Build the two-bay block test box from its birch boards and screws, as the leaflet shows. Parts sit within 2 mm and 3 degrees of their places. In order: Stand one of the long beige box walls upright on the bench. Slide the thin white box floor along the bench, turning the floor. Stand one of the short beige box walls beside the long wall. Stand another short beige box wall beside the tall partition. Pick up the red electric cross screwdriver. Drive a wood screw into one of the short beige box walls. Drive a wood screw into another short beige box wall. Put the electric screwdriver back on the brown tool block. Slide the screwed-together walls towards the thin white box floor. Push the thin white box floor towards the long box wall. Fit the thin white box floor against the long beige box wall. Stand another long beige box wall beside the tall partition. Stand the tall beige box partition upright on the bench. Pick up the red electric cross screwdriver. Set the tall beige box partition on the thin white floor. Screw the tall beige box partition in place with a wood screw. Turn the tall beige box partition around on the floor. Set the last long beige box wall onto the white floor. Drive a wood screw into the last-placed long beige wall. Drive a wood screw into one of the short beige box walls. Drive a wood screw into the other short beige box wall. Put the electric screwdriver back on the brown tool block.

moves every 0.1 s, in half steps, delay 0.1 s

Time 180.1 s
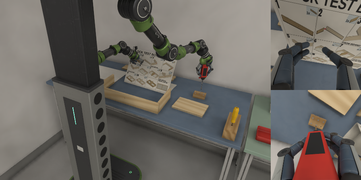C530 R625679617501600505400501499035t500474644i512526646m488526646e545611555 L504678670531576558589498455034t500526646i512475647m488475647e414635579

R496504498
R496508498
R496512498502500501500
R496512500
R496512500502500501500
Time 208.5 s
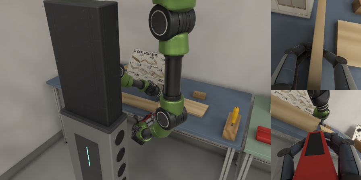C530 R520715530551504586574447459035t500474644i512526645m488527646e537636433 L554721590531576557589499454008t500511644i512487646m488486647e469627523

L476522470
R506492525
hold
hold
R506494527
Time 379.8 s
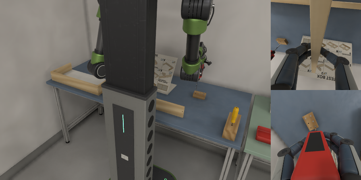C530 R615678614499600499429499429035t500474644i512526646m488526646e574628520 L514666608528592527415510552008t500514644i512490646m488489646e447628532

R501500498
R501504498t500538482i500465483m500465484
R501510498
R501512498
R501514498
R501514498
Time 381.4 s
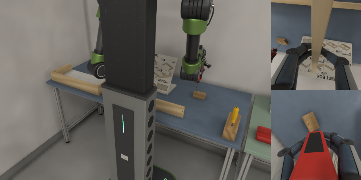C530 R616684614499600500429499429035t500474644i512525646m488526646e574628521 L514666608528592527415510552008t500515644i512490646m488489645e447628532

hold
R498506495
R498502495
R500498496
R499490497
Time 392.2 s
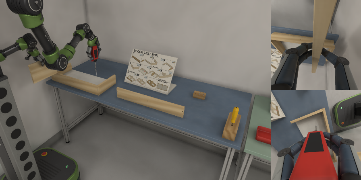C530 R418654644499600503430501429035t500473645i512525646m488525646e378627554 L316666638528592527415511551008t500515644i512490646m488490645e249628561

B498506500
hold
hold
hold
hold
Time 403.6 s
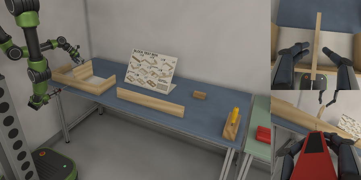C530 R344715612551502586575450457035t500473645i512525646m488525646e364633525 L382679676522586545587503451034t500526646i512475646m488475646e291628599

hold
R500498500 L504508511
R499498502 L512520523
R501498503 L517534534
R501498503 L521546540
R503496503498500499500 L520558538498500499500
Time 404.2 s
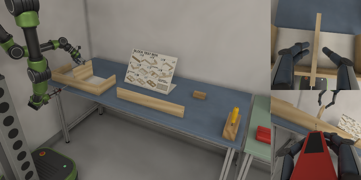C530 R344715613551502586575450457035t500473645i512525646m488525646e364633526 L384684680522587545587503451034t500526646i512475646m488475646e296626604

R502496505 L517564530
R504496506497500501500 L510566518
R502496505 L503564508
R503496503 L499556502
R501498503 L498548499
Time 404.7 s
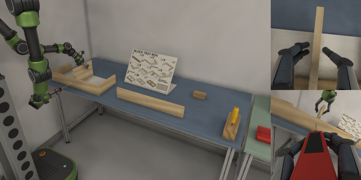C530 R345714614551503586575450458035t500473645i512525646m488525646e365633525 L387698685522587544587503451034t500526646i512475646m488475646e302621611

R501498503 L499534497
R501498503 L499524497
L499514497
Ri500467486m500465483 L501508498
L499508497
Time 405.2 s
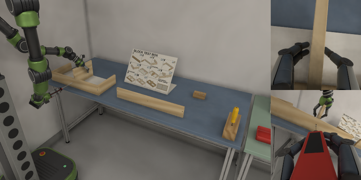C530 R345714615551503586575450458035t500473645i512525646m488525646e365633525 L387704685522587544587503451034t500526646i512475646m488475646e304619613

hold
hold
Lt500495500i500505500m500505500
hold
Lt500495500i500505500m500505500
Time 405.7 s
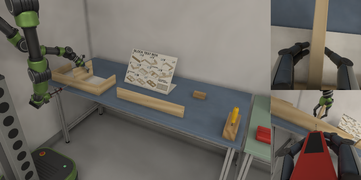C530 R345714615551503586575450458035t500473645i512525646m488525646e365633525 L387704685522587544587503451030t500524646i512477647m488477646e304619614

Lt500495500i500505500m500505500
Lt500495500i500505500m500505500
Lt500495500i500505500m500505500
Lt500495500i500505500m500505500
Lt500495500i500505500m500505500
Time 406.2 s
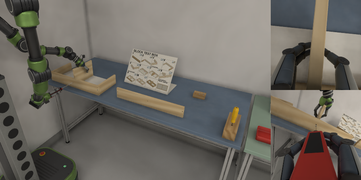C530 R345714615551503586575450458035t500473645i512525646m488525646e365633525 L387704685522587544587503451015t500516646i512484647m488484646e304619614

Lt500499500i500502500m500501500
Lt500485493i500511495m500511495
Lt500471482i500523488m500523488
Lt500462472i500531482m500532482
L496506498t500463474m500531483
Li500531483
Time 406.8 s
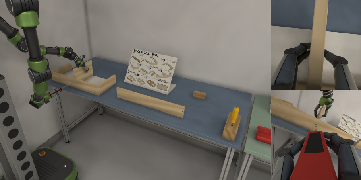C530 R345714615551503586575450458035t500473645i512525646m488525646e365633525 L387704685522587543587502451008t500512644i512487646m488487646e304619614

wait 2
L496504498
L496502498
L495500498
L495498498
L493498497
L492498494
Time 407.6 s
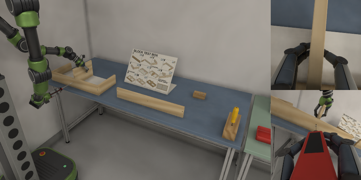C530 R346714615551503586576450458035t500473645i512525646m488525646e365633525 L387704685522587543587503451008t500512644i512487646m488487646e304620613

L493498492503502499500
L494500493
L495502496
hold
L497504497
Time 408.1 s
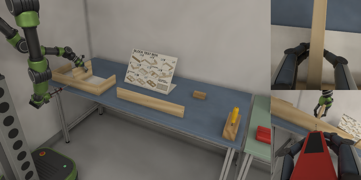C530 R345714615551503586575450458035t500473645i512525646m488525646e365633525 L386704685522587543587503451008t500512644i512487646m488487646e303620613

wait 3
R500498500
R502498501
R504498502
R503500503
R503500503
R504500506
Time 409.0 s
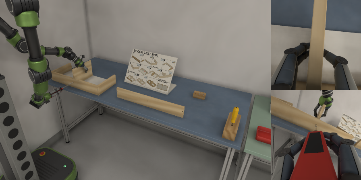C530 R346714615550503586576450458035t500473645i512525646m488525646e365633525 L386704685522587543587503451008t500512644i512487646m488487646e303620613

R504498506
R505498509
R505498509
R505500509 Lt500465475i500531482m500531482
R505500509
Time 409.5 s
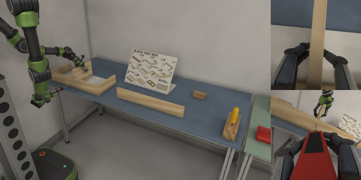C530 R347714617551503586576450458035t500473645i512525646m488525646e365633525 L386704685522587543587503451008t500512644i512487646m488487646e303620613

R505498509
R505498509
R503498508
R501500507
R502498505
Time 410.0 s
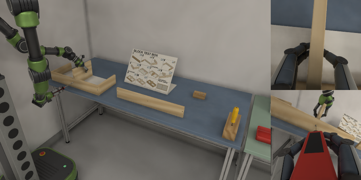C530 R348715619551503586575450458035t500473645i512525646m488525646e364633526 L386704685522587543587503451008t500512644i512487646m488487646e303620613

R502498505
hold
R504498506
hold
L497504497
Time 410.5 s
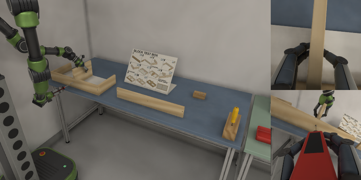C530 R349715620550503586575450458035t500473645i512525646m488525646e364633526 L386704685522587543587503451008t500512644i512487646m488487646e303620613

hold
hold
R501498503
R500498500
R498498499
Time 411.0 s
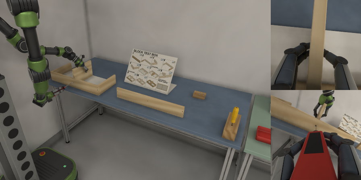C530 R349715620550503586575450458035t500473645i512525646m488525646e364633526 L386704685522587543587503451008t500512644i512487646m488487646e303620613

R499498497
R500498496
R502500495
R502500495
R502500495
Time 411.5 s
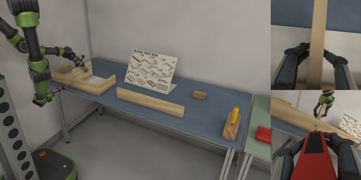C530 R349715620550503586576450458035t500473645i512525646m488525646e364633526 L386704685522587543587503451008t500512644i512487646m488487646e303620613

R502500495
R504498495
R503498497
Lt500465476i500532481
hold
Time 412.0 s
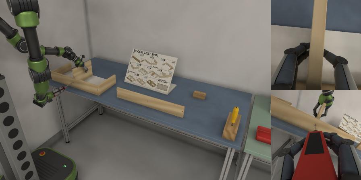C530 R350715619550503587576450458035t500473645i512525646m488525646e365633525 L386704685522587543587503451008t500512644i512487646m488487646e303620613

R502500501
R504500502
R503498503
hold
R501498503
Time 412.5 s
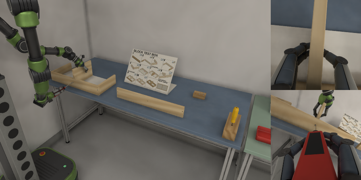C530 R350715619550503587576450458035t500473645i512525646m488525646e365633525 L386704685522587543587503451008t500512644i512487646m488487646e303620613

R500498504
hold
R499498506
R499498506
R499498506
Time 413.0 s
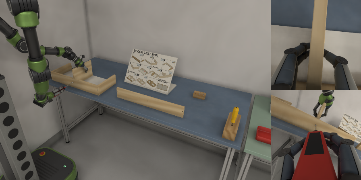C530 R350715620550503587576450458035t500473645i512525646m488525646e365633526 L386704685522587543587503451008t500512644i512487646m488487646e303620613

R499498506
hold
hold
hold
R499496502
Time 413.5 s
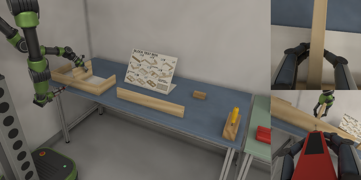C530 R349715620550503586576450458035t500473645i512525646m488525646e364633526 L386704685522587543587503451008t500512644i512487646m488487646e303620613

hold
R497498501
R497498501500500500500
R496498500
R496500500
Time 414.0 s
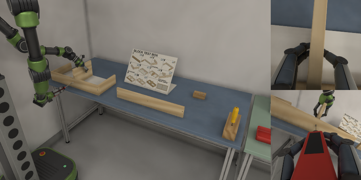C530 R349715620550503586576450458035t500473645i512525646m488525646e364633526 L386704685522587543587503451008t500512644i512487646m488487646e303620613

R496500500
R496500500
R496500500
hold
R497500501
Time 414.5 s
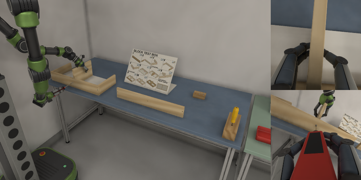C530 R349715620550503586575450458035t500473645i512525646m488525646e363633527 L386704685522587543587503451008t500512644i512487646m488487646e303620613

R499500502
R501498503
R500498504 Lt500466477
R502498505
hold
R505498504
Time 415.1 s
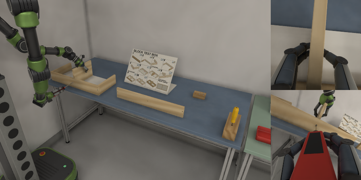C530 R349715620550503586575449458035t500473645i512525646m488525646e363633528 L386704685522587543587503451008t500512644i512487646m488487646e303620613

hold
R505498504
R505498504
R505498502
hold
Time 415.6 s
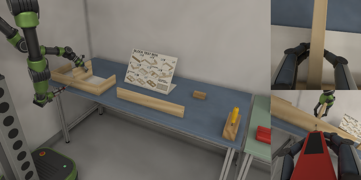C530 R349715620550503586575449458035t500473645i512525646m488525646e363633527 L386704685522587543587503451008t500512644i512487646m488487646e304620613

hold
hold
hold
hold
R502498501
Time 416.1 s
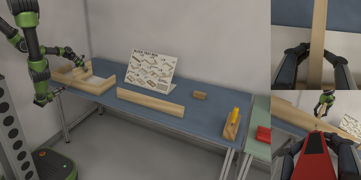C530 R349715620550503587575449458035t500473645i512525646m488525646e364633527 L386704685522587543587503451008t500512644i512487646m488487646e303620613

R501498498
R499498497
R499496497
hold
R499494497
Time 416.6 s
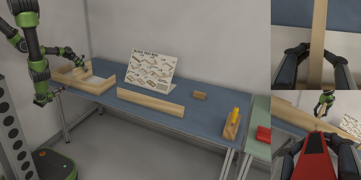C530 R349715620550503587576450458035t500473645i512525646m488525646e364633527 L386704685522588543587503451008t500512644i512487646m488487646e303620613

R498494499
R498494499500500500500
hold
R498496499
hold
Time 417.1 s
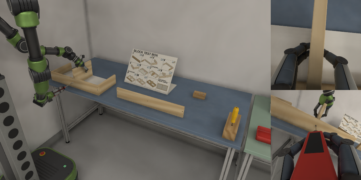C530 R349714620550503587576449458035t500473645i512525646m488525646e365633526 L386704685522588543587503451008t500512644i512487646m488487646e303620613

R499496502
R501498503
hold
R503498503
hold
R502498505
R502500505
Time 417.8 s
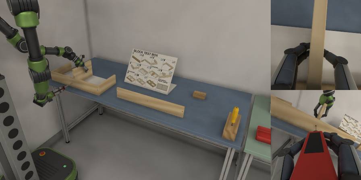C530 R349714620550503587576449459035t500473645i512525646m488525646e365633526 L386704685522587543587503451008t500512644i512487646m488487646e303620613

Lt500466478i500532480m500532481
R502502505
hold
hold
hold
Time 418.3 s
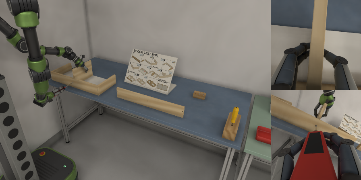C530 R349715620550503587575449459035t500473645i512525646m488525646e364633527 L386704685522587543587503451008t500512644i512487646m488487646e303620613

hold
R501498503
R500498500
hold
R499500497
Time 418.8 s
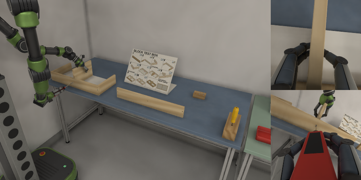C530 R349715620550503587575449458035t500473645i512525646m488525646e364633527 L386704685522588543587503451008t500512644i512487646m488487646e303620613

hold
R499502497
hold
R501502498
hold
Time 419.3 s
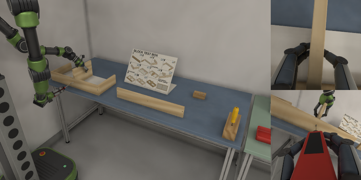C530 R349715620550503587575449458035t500473645i512525646m488525646e363633527 L386704685522588543587503451008t500512644i512487646m488487646e303620613

hold
R500500500
R501500503
hold
R503498503
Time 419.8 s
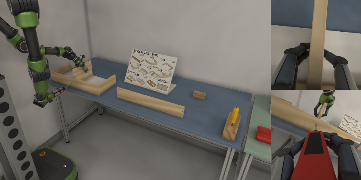C530 R349716620550503587575449458035t500473645i512525646m488525646e363633528 L386704685522587543587503451008t500512644i512487646m488487646e303620613

R502498505
hold
R502496505
hold
R502494505
R502494505
hold
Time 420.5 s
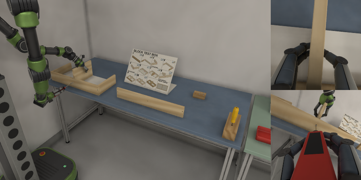C530 R350715620550503587575449458035t500473645i512525646m488525646e364633527 L386704685522587543587503451008t500512644i512487646m488487646e303620613

hold
R502496505
hold
hold
hold
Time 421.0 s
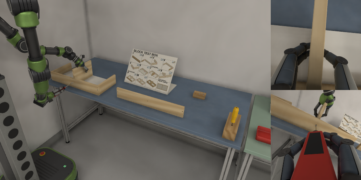C530 R350715620550503587576449459035t500473645i512525646m488525646e364633527 L386704685522587543587503451008t500512644i512487646m488487646e304620613

hold
hold
hold
hold
Rt500540480i500468487
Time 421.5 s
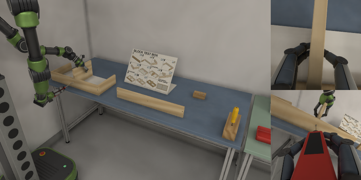C530 R350715621550503587576449459035t500473645i512525646m488525646e364633527 L386704685522587543587503451008t500512644i512487646m488487646e304620613

hold
hold
hold
hold
hold
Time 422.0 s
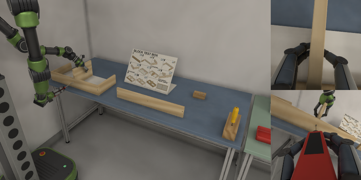C530 R350715621550503587576449459035t500473645i512525646m488525646e364633527 L386704685522587543587503451008t500512644i512487646m488487646e304620613

hold
hold
hold
hold
hold
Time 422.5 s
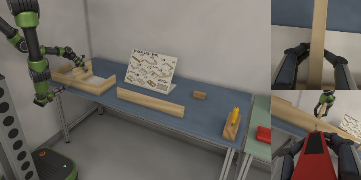C530 R350715621550503587576449459035t500473645i512525646m488525646e364633527 L386704685522587543587503451008t500512644i512487646m488487646e304620613

hold
hold
hold
hold
hold
